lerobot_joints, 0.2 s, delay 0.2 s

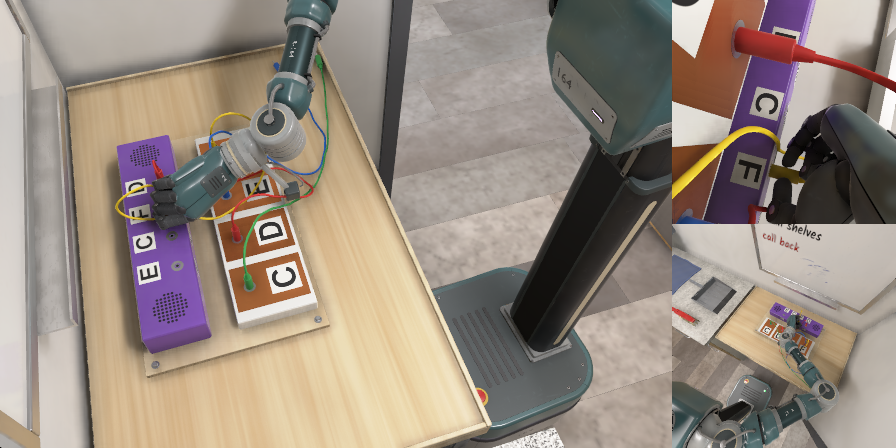R joints 71 46 -99 99 -9 -50 32, 676 -178 68, 71 -52 -47, 62 78 8, 3, tips 17 34 106, 18 60 107, 7 44 70, -10 40 62, -22 39 56. Torso joints 726. Base. Camera 619 459 824, -20 -54 -82, -93 35 -1
{"j1.pos": 71.0, "j2.pos": 46.5, "j3.pos": -99.2, "j4.pos": 98.6, "j5.pos": -9.0, "j6.pos": -49.9, "j7.pos": 32.2, "grip.pos": 3, "thumb_x.pos": 16.8, "thumb_y.pos": 33.7, "thumb_z.pos": 105.7, "index_x.pos": 18.4, "index_y.pos": 60.1, "index_z.pos": 106.8, "middle_x.pos": 6.6, "middle_y.pos": 43.5, "middle_z.pos": 69.6, "ring_x.pos": -9.8, "ring_y.pos": 40.4, "ring_z.pos": 61.8, "little_x.pos": -21.5, "little_y.pos": 39.3, "little_z.pos": 55.6, "t1.pos": 726.0, "forward.pos": 0.0, "left.pos": 0.0, "turn_left.pos": 0.0}

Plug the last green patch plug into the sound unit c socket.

{"j1.pos": 71.8, "j2.pos": 47.1, "j3.pos": -99.0, "j4.pos": 102.2, "j5.pos": -7.8, "j6.pos": -52.9, "j7.pos": 30.8, "grip.pos": 11, "thumb_x.pos": 17.6, "thumb_y.pos": 28.5, "thumb_z.pos": 106.2, "index_x.pos": 17.2, "index_y.pos": 65.2, "index_z.pos": 107.1, "middle_x.pos": 6.6, "middle_y.pos": 44.1, "middle_z.pos": 73.5, "ring_x.pos": -9.8, "ring_y.pos": 40.0, "ring_z.pos": 65.8, "little_x.pos": -21.6, "little_y.pos": 38.6, "little_z.pos": 59.6, "t1.pos": 726.4, "forward.pos": 0.0, "left.pos": 0.0, "turn_left.pos": 0.0}
